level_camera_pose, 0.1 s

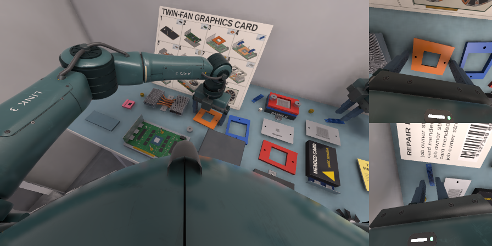R 583 431 347, 1 100 0, -9 0 -100, 26. L 92 457 362, 0 100 0, 84 0 -54, 104. Base. Head 0 54. Camera 475, 0 81 58, 100 0 0
R646608337501600500491500400026 L523614341500600500584500446104 B500500500 E500500

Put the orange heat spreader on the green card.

L523614341500600500584500446082
